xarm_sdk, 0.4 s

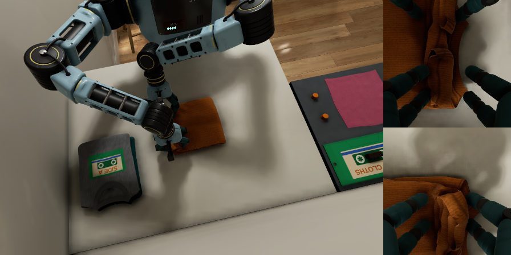R 485 -141 39, 0 7 -100, -3 -100 -7, 43, tips 18 -30 131, 19 30 131, -19 30 131, -19 -29 131. L 368 -149 46, 43 -4 -90, -3 -100 3, 42, tips 18 29 131, 19 -29 131, -19 -29 131, -19 29 131. Base. Camera 716 -105 754, -35 5 -93, 24 97 -4
right.set_servo_cartesian([485.5, -140.8, 39.0, -175.8, -0.1, -2.0])
right.set_gripper_position(328)
right.move_thumb(18.4, -29.7, 130.7)
right.move_index(18.6, 29.6, 130.9)
right.move_middle(-18.6, 29.6, 130.8)
right.move_ring(-18.6, -29.5, 130.8)
left.set_servo_cartesian([368.4, -148.6, 45.9, 178.4, -25.7, -1.3])
left.set_gripper_position(318)
left.move_thumb(18.2, 28.9, 131.1)
left.move_index(18.6, -29.1, 130.8)
left.move_middle(-18.6, -28.9, 131.1)
left.move_ring(-18.6, 29.2, 130.8)
base.move(0.0, 0.0, 0.0)

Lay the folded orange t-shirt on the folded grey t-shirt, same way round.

right.set_servo_cartesian([485.3, -168.1, 40.6, -184.9, -0.2, -1.9])
right.set_gripper_position(327)
right.move_thumb(18.4, -30.0, 130.6)
right.move_index(18.6, 29.7, 130.7)
right.move_middle(-18.6, 30.1, 130.8)
right.move_ring(-18.6, -30.0, 130.7)
left.set_servo_cartesian([368.5, -167.3, 48.5, 172.4, -25.6, 1.4])
left.move_thumb(18.1, 29.1, 131.1)
left.move_index(18.6, -28.5, 130.6)
left.move_middle(-18.6, -29.2, 131.0)
left.move_ring(-18.6, 29.9, 131.1)
